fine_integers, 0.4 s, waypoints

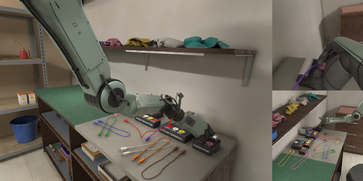R 683 -321 74, 64 -27 -72, -41 -91 -3, 2, tips 22 41 127, 25 72 130, 8 52 82, -13 49 72. Base. Camera -123 -340 468, 87 42 -25, 45 -89 3
68282,-32113,7397,27300,-6032,11087,231,2226,4097,12727,2463,7245,13003,815,5231,8158,-1341,4944,7209,0,0,0

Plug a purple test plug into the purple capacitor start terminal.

68319,-32121,7437,27293,-6023,11092,36,2327,5182,12324,2604,6211,12533,817,5237,8660,-1339,4928,7685,0,0,0
